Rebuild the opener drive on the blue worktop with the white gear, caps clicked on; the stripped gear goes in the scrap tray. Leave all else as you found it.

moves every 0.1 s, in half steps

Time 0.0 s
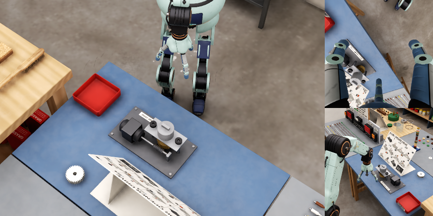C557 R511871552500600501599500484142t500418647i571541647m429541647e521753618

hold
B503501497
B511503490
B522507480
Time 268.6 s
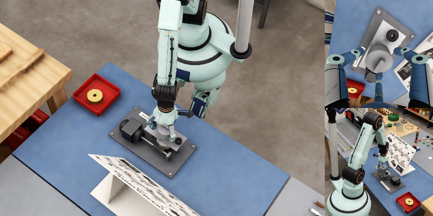C557 R500895488500600500439500420078t500453647i541524647m459523647e506758532

R500444500
R500432500t500494500i505503500m495503500
R500428500t500482500i515509500m485509500
R500430500t500480500i517510500m482510500
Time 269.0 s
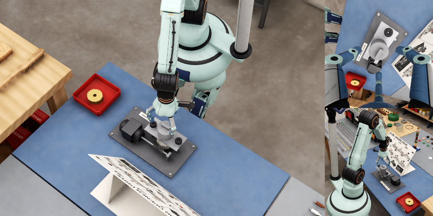C557 R500882488500600500439500420089t500447647i545526647m455526647e509752542

R500430500
R501432498m493504499
R501446498
R500464500
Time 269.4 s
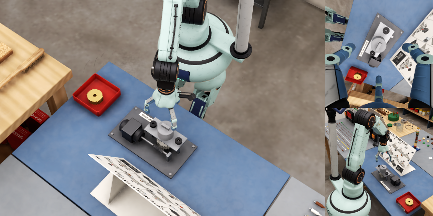C557 R500867488500600500439500420119t500432647i558534647m441534647e511747552

R500484500
hold
hold
hold
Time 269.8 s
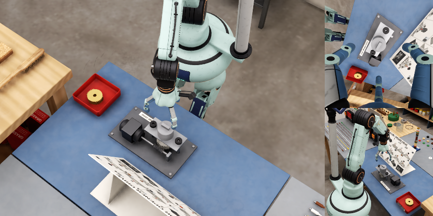C557 R500866488500600500439500420119t500432647i558534647m441534646e511746553

hold
hold
hold
hold
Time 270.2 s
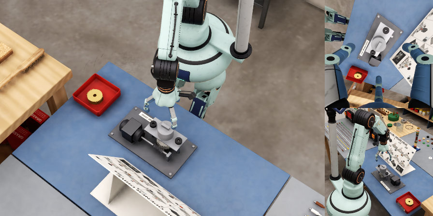C557 R500866488500600500439500420119t500432647i558534647m441534646e511746553

done
